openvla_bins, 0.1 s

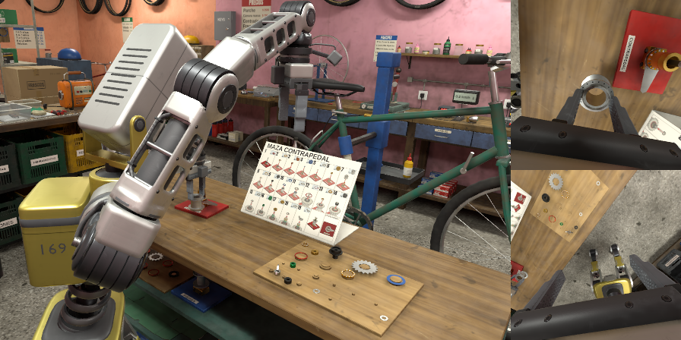R 76 -108 883, -3 95 31, 21 31 -93, 110. L -215 89 1490, -3 95 30, 60 -22 77, 47. Base. Camera 661, 3 -95 -31

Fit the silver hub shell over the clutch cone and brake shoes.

128 128 128 128 128 128 255 129 110 127 128 128 128 85 128 128 128
